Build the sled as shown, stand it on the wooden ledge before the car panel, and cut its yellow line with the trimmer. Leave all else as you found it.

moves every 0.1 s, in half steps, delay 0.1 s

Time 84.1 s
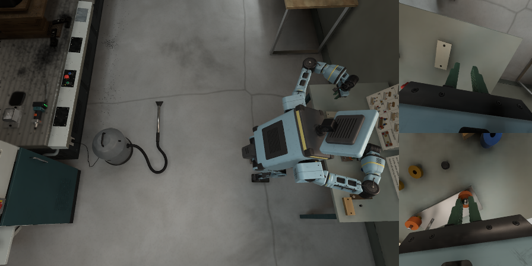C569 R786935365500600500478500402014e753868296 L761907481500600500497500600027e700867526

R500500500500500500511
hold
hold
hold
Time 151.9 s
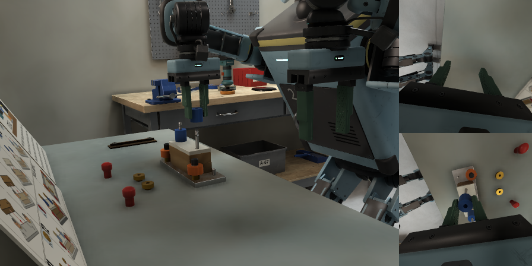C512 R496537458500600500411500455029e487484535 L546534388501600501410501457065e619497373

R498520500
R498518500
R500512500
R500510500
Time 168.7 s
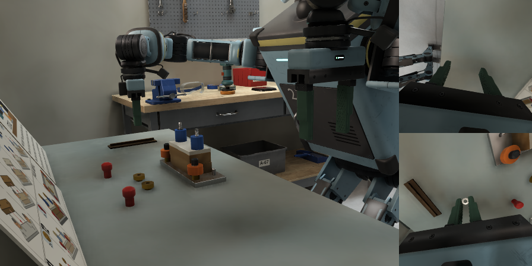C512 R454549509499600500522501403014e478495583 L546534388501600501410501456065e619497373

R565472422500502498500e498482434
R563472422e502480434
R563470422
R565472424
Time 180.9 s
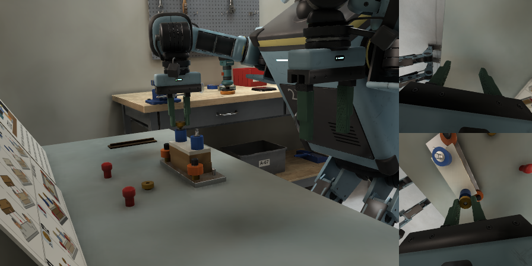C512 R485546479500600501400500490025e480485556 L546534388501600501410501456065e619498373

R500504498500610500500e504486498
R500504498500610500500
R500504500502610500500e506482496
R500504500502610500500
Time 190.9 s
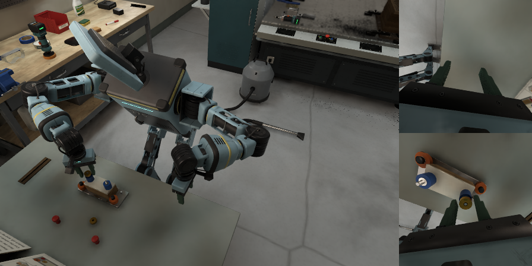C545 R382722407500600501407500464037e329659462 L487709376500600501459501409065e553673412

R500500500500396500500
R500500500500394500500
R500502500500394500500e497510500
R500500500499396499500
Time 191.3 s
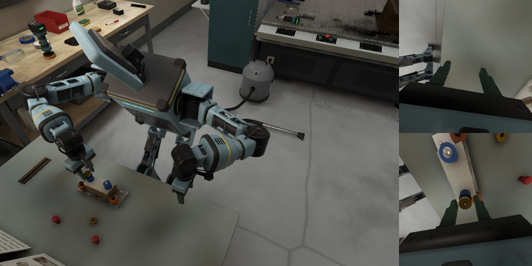C545 R382722406500600501462500408037e328663461 L487709376500600501459501409065e553673412

R501498501500396497500
R500500500500394500500e499508499
R500502500500394500500
R500500500500396500500
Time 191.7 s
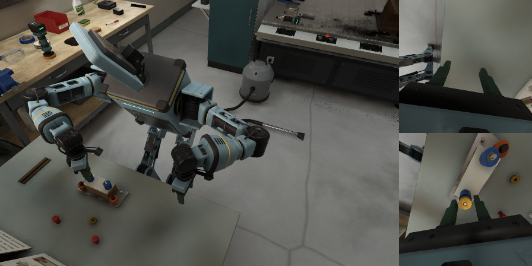C545 R382722407500600500540500408037e327665461 L487709376500600501459501409065e553673412

R499502501500396500500e497510500
R499500501500394500500
R500500500499394499500
R500500500500402497500e497510500
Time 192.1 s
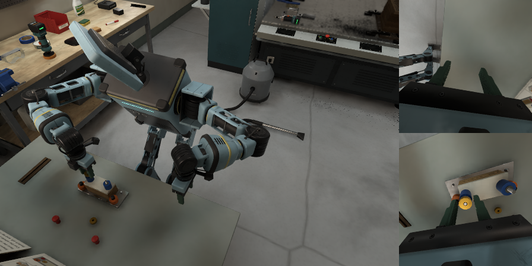C545 R382722407500600501594501465037e327667461 L487709376500600501459501409065e553673412

R500500500500440500500
R500498500500480500500
R500500500
R500500500500500500463
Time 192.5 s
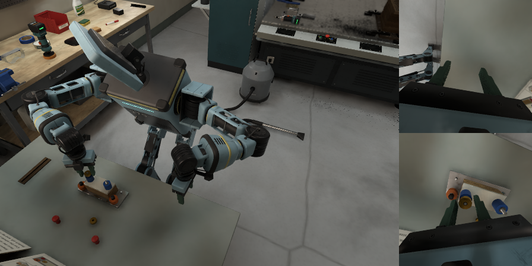C545 R382722407500600500599500512037e327669461 L487709376500600501459501409065e553673412

R500500500
hold
hold
R500500500500508500500
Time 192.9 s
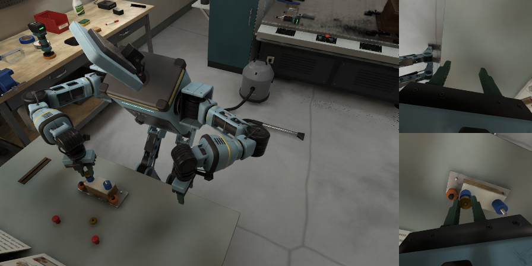C545 R382722407500600500599500512025e327669461 L487709376500600501459501409065e553673412

R500500500500546500500
R500500500500584500500e500492500
R500500500500602500500
R501500499501606501500e504484501
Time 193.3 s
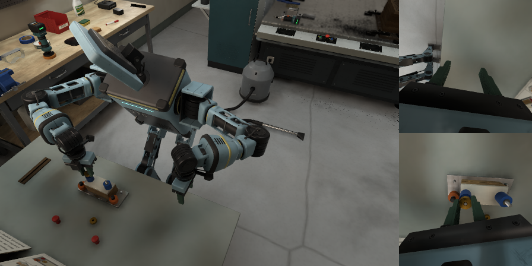C545 R382722407500600500598500479025e327668461 L487709376500600501459501409065e553673412

R501500499501606501500
R501500499500604503500
R501500499501604501500e501488501
R501500499501606501500
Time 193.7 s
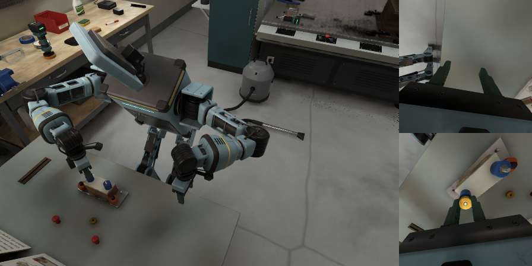C545 R382722407500600500552500415025e327666461 L487709376500600501459501409065e553673412

R501500499501606501500e507484498
R501500499501606501500
R501500499501604501500
R501500499501604501500e504484501
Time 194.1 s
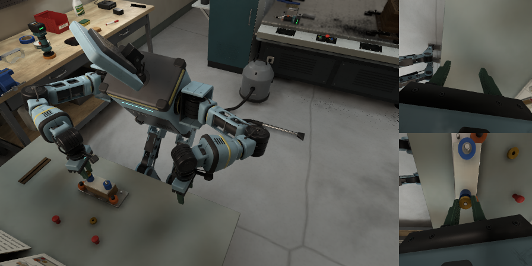C545 R382722407500600500475500403025e328663462 L487709376500600501459501409065e553673412

R501500499501606501500
R501500499501606501500
R501500499500606500500e504486501
R501498499500606500500
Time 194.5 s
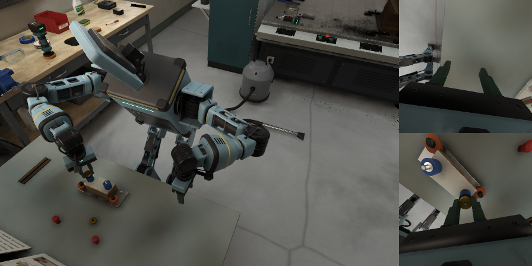C545 R382722407500600501413500451025e328660462 L487709376500600501459501409065e553673412

R501498499500604500500e507480501
R501498499501604501500
R501498499501606501500
R501498499501606501500e509478502
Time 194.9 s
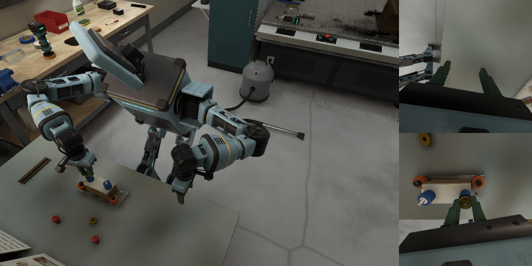C545 R382722407500600501404500529025e329656462 L487709376500600501459501409065e553673412

R501498499500604503500
R500498500500604503500
R500498500501606501500e509480502
R501498499501606501500
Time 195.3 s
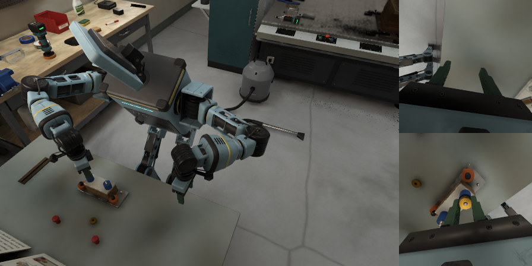C545 R382722407500600500455500589025e331653463 L487709376500600501459501409065e553673412

R501498499501604501500e514474502
R501498499501598501512
R501498499501562501500
R500498500
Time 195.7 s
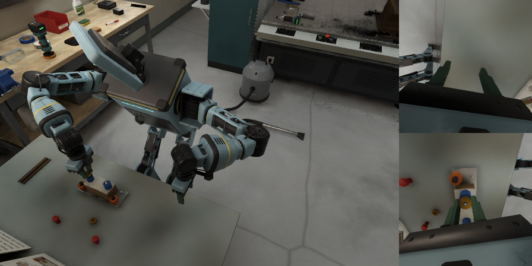C545 R382722407500600500531500595027e333648463 L487709376500600501459501409065e553673412

hold
R499500501500492500500
R500500500500456500500
R500500500500416500500e491516498
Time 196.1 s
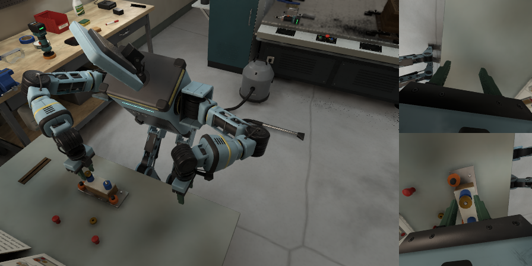C545 R382722407500600501537500593037e333647463 L487709376500600501459501409065e553673412

R500502500499398499500
R500500500499402499500
R500502500500438500500
R500500500e501496501
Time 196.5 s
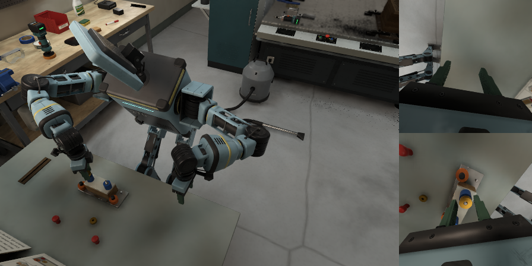C545 R382722407500600500470500595037e331652463 L487709376500600501459501409065e553673412

R500500500
hold
R500500500500494500500
R500500500500456500500
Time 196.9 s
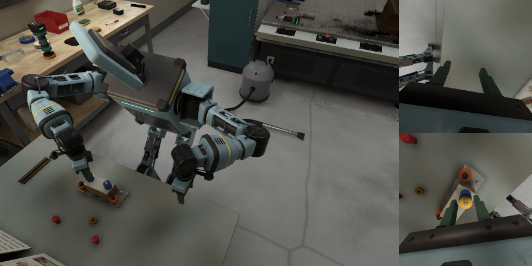C545 R382722407500600500461500592037e331652463 L487709376500600501459501409065e553673412

R500500500500416500500
R500500500501398499500e493516499
R499500499501394499500
R499500499500394500500
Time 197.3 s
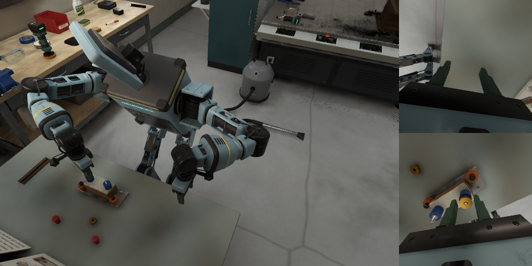C545 R382722407500600500420500559037e330655463 L487709376500600501459501409065e553673412

R500502500500394500500e493518499
R500500500499396499500
R500500500500396500500e494514500
R500502500500396500500
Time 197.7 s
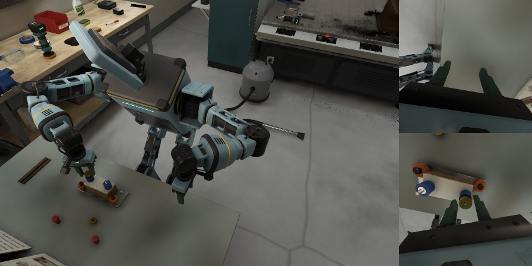C545 R382722407500600500401500483037e329659462 L487709376500600501459501409065e553673412

R503500500500394500500e500510497
R500498500500394500500
R500500500500394500500e497508500
R500502500501394499500
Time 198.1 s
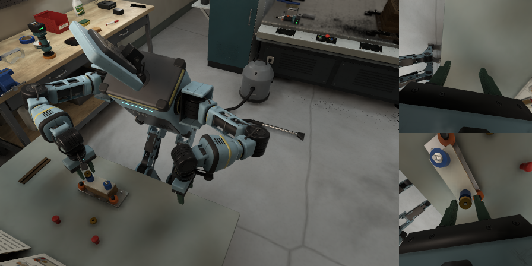C545 R382722407500600500444500417037e328662462 L487709376500600501459501409065e553673412

R500500500500396500500
R500500500499396499500e499510499
R500500500499394499500
R500500500500394500500
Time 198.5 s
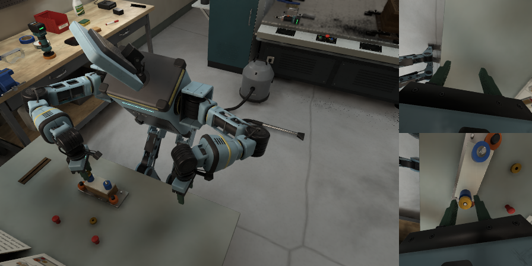C545 R382722407500600500521500402037e328664461 L487709376500600501459501409065e553673412

R500500500500394500500e499510499
R500500500500396500500
R499500501500396500500e497508500
R500502500501394499500
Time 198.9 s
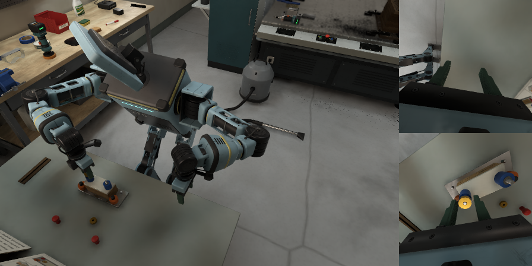C545 R382722407500600500585501447037e327667461 L487709376500600501459501409065e553673412

R500500500500402497500e497504500
R500500500499440499500
R500498500500480500500
hold
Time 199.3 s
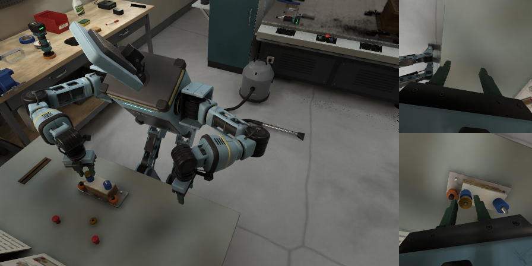C545 R382722407500600500599500510037e327668461 L487709376500600501459501409065e553673412

R500502500500500500463
hold
hold
hold
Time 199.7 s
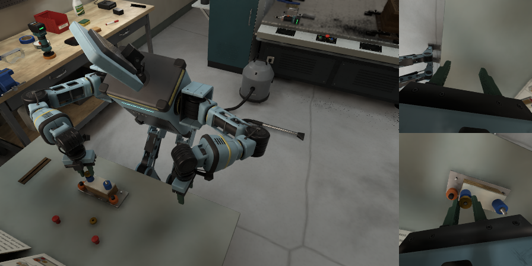C545 R382722407500600500599500512027e327668461 L487709376500600501459501409065e553673412

R500500500500508500500
R500500500500546500500
R500500500500584500500
R500500500500602500500e501490501
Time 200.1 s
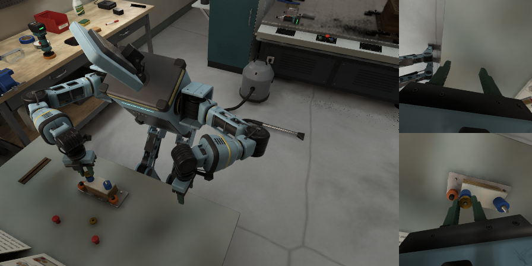C545 R382722407500600500600500497027e327668461 L487709376500600501459501409065e553673412

R501500501501606501500
R501500501501604501500
R501500501501604501500e501488501
R503500500501606501500
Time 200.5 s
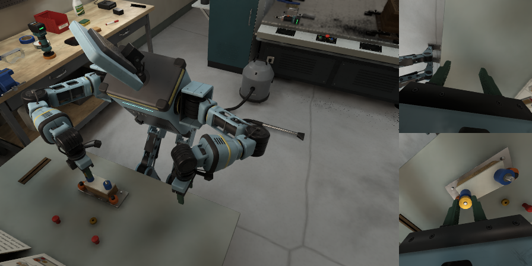C545 R382722407500600500569500427027e327667461 L487709376500600501459501409065e553673412

R501500499501606501500e506484500
R501500499501606501500
R501500499501606501500
R501500499501604501500e506484500
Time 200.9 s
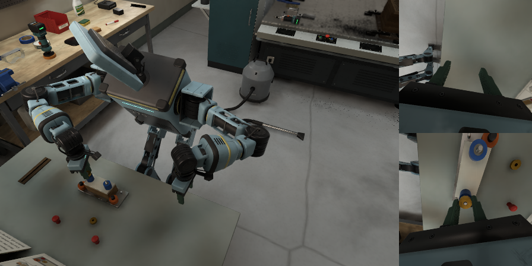C545 R382722407500600500494500400027e327664462 L487710376500600501459501409065e553673412

R501500499500606500500
R501500499500606500500
R501498499500604500500e504484501
R501498499500606500500
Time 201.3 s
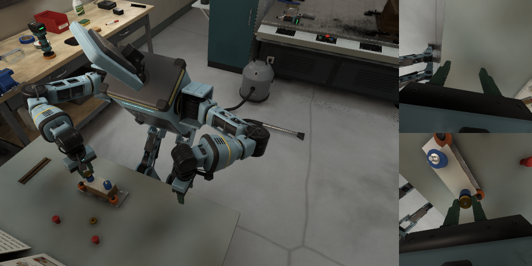C545 R382722407500600500424500435027e328661462 L487709376500600501459501409065e553673412

R501498499500606500500e508480500
R500498497501604501500
R500498497501606501500
R500498497499606501500e507482501
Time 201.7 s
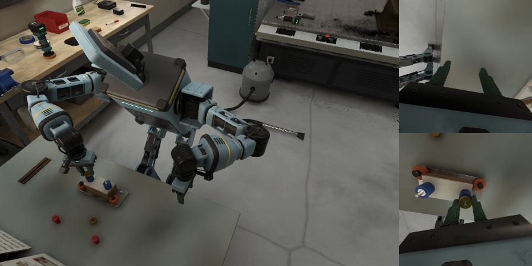C545 R382722407500600501400500509027e329658462 L487709376500600501459501409065e553673412

R500498497499606501500
R500498497500606503500e509478502
R500498497501604501500
R499498499501604501500e509480502
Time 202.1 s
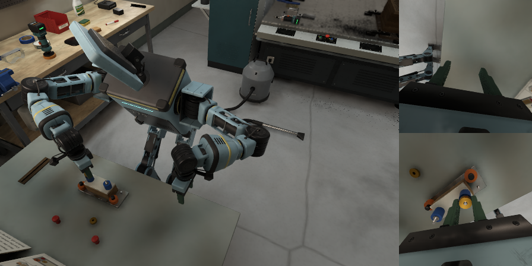C545 R382722407500600501438500578027e330654463 L487709376500600501459501409065e553673412

R500498500500606503500
R500498500500606503500e513472504
R500498500501598501510
R500498500500562500500
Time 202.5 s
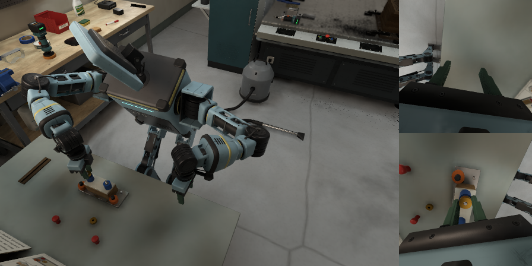C545 R382722407500600500513500599027e332649463 L487709376500600501459501409065e553673412

R500498500500522500500
hold
R500500500500492500500
R500500500500454500500
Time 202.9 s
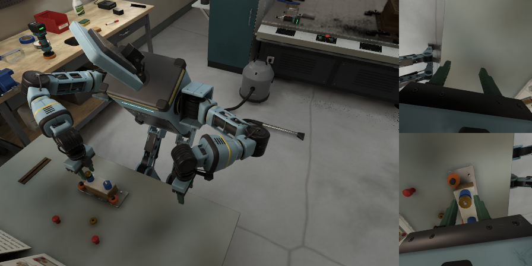C545 R382722407500600500540500592037e333648463 L487709376500600501459501409065e553673412

R499500499500414500500e494514497
R499500499500398500500
R500500500500396500500
R500502500500396500500e491520498
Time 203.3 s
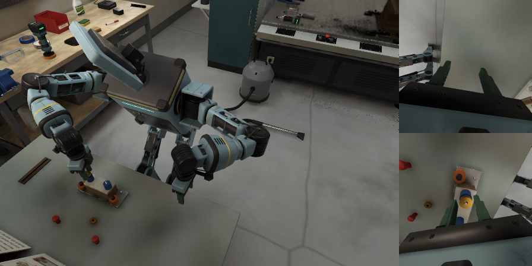C545 R382722407500600500487500599037e332651463 L487709376500600501459501409065e553673412

R500500500499394499500
R500500500501394499500e493516499
R500500500500396500500
R500500500500396500500
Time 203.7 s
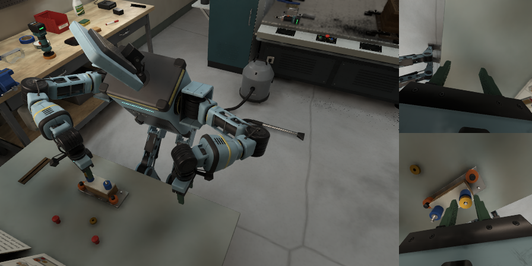C545 R382722407500600500419500559037e330655463 L487709376500600501459501409065e553673412

R500500500500394500500e497514497
R500500500500394500500
R500500500500394500500
R500500500501394499500e496514499
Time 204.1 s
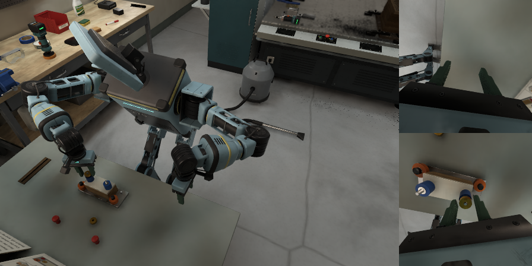C545 R382722407500600500401500483037e329659462 L487709376500600501459501409065e553673412

R500502500501394499500
R501500499499394499500e499508499
R500502500499396499500
R500498500500396500500
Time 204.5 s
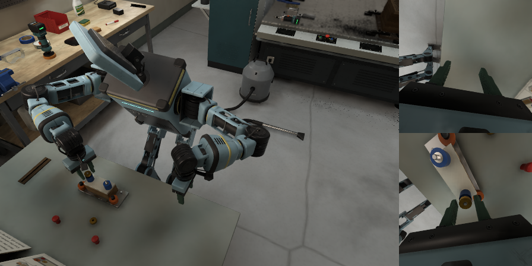C545 R382722407500600501444501417037e328662462 L487709376500600501459501409065e553673412

R500500500500394500500e500510497
R500500500500394500500
R500500500500402500500
R500502500500440500500
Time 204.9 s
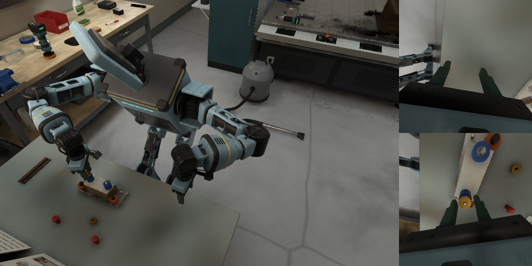C545 R382722407500600501521501402037e328665461 L487709376500600501459501409065e553673412

hold
R500500500500498500500
hold
R500500500500492500500
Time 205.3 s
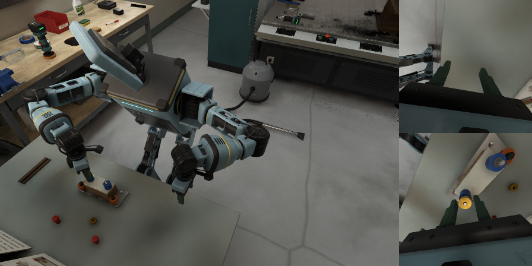C545 R382722407500600501546501411037e327666461 L487709376500600501459501409065e553673412

R500500500499456499500e497498503
R500500500499416499500
R499498501500398500500
R499500501500394500500e499508499
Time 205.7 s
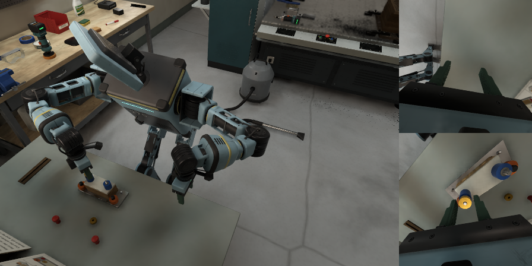C545 R382722406500600500573500431037e327666461 L487709376500600501459501409065e553673412

R500500500500396500500
R500500500501402499500
R500502500501438499500
R500500500
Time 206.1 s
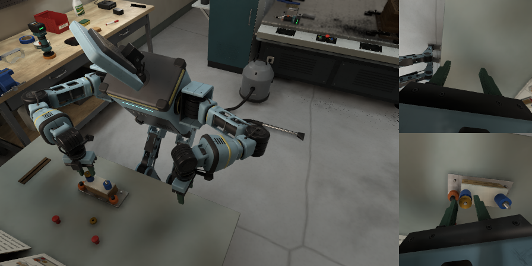C545 R382722407500600501600500503037e327669461 L487709376500600501459501409065e553673412

hold
R500500500500500500463
hold
hold
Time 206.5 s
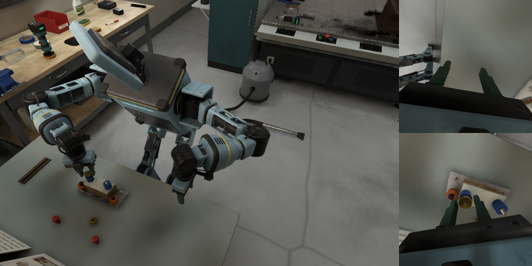C545 R382722407500600501599500512035e327670461 L487709376500600501459501409065e553673412

hold
R500500500500508500500e500490500
R500500500500546500500e500486500
R500500500499586501500
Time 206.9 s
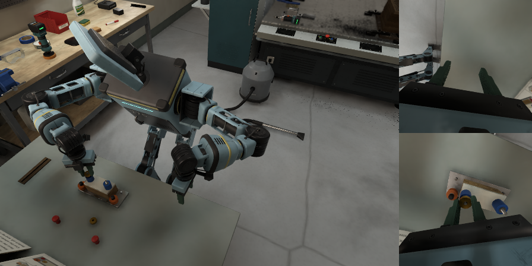C545 R382722407500600501600500510025e327669461 L487709376500600501459501409065e553673412

R500500500499602501500
R500500500501604501500e503492500
R501500499501604501500
R501500499500606503500e501488501
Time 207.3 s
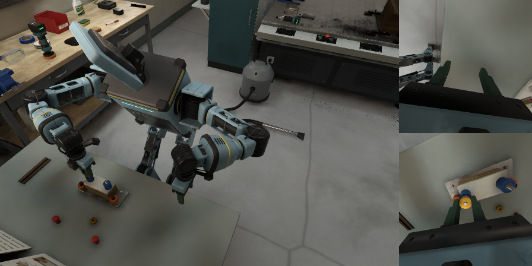C545 R382722407500600500582500442025e327667461 L487709376500600501459501409065e553673412

R501500499500606503500
R501500499501606501500e503482503
R501500499501606501500
R501500499501606501500
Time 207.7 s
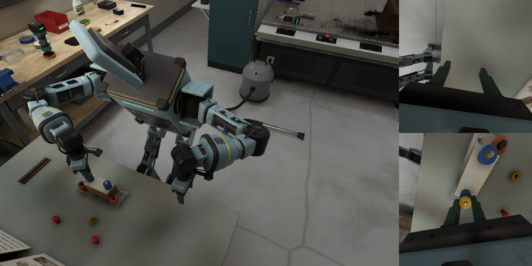C545 R382722407500600500515500401025e327664462 L487709376500600501459501409065e553673412

R501500499501606501500e506486500
R501500499500604500500
R501500499500604500500
R501500499501606501500e504484501
